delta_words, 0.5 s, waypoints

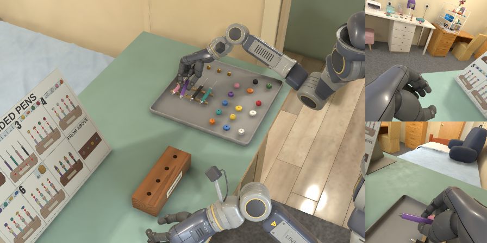R 9 1043 1239, -26 88 -40, -94 -12 33, 0, tips 15 36 124, 17 57 126, 6 44 67, -10 40 59, -21 40 54. L -59 951 629, -68 57 46, 56 0 83, 25, tips 15 -27 124, 21 -66 125, 4 -67 125, -12 -67 122, -27 -69 109. Base. Camera 1111, 0 70 72, 100 0 0

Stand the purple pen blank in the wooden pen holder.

R left 20 up 28 near 82 tipaway 16 ccw 13 tipleft 6 open 1t503515495i501486495m500501496r500501498l500501498 L right 0 open 1t500500500i500499500m500500500r500500500l500500500 B500500500
